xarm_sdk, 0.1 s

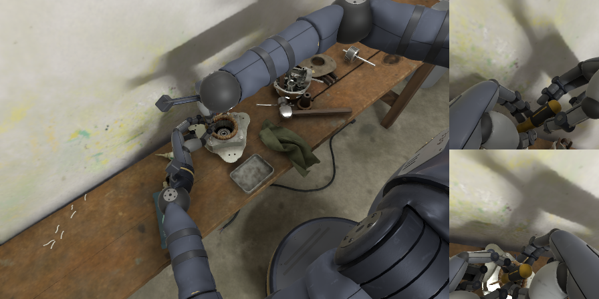R 532 139 192, 3 0 -100, 87 -48 3, 33, tips 14 23 124, 24 71 125, 7 70 125, -10 40 66, -22 40 58. L 537 144 149, 6 -100 -7, -100 -5 -3, 14, tips 15 -31 124, 24 -60 125, 6 -60 125, -10 -42 56, -22 -42 51. Base. Camera 137 405 783, 41 -33 -85, -66 -75 -3
right.set_servo_cartesian([532.1, 139.5, 191.5, 178.3, -0.7, 61.1])
right.set_gripper_position(288)
right.move_thumb(14.5, 23.0, 124.1)
right.move_index(23.7, 70.5, 125.1)
right.move_middle(6.7, 70.4, 125.2)
right.move_ring(-10.1, 39.9, 65.6)
right.move_little(-21.6, 39.7, 58.4)
left.set_servo_cartesian([536.6, 143.7, 148.9, -154.7, -85.7, -112.1])
left.set_gripper_position(124)
left.move_thumb(15.0, -31.1, 124.2)
left.move_index(23.8, -59.9, 125.4)
left.move_middle(6.0, -60.3, 125.0)
left.move_ring(-9.9, -42.1, 56.1)
left.move_little(-22.0, -41.5, 51.2)
base.move(0.0, 0.0, 0.0)

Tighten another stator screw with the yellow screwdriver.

right.set_servo_cartesian([530.2, 137.8, 191.8, 178.4, 0.1, 87.9])
right.set_gripper_position(286)
right.move_thumb(14.6, 22.9, 124.1)
right.move_index(23.7, 69.9, 125.1)
right.move_ring(-10.1, 39.9, 65.7)
right.move_little(-21.1, 39.8, 58.9)
left.set_servo_cartesian([536.7, 142.7, 148.9, -155.2, -85.6, -111.6])
left.set_gripper_position(0)
left.move_thumb(16.0, -43.5, 120.5)
left.move_index(22.8, -54.0, 123.5)
left.move_middle(5.5, -55.3, 122.7)
left.move_ring(-10.0, -42.3, 55.7)
left.move_little(-21.4, -40.7, 52.0)
base.move(0.0, 0.1, 0.0)
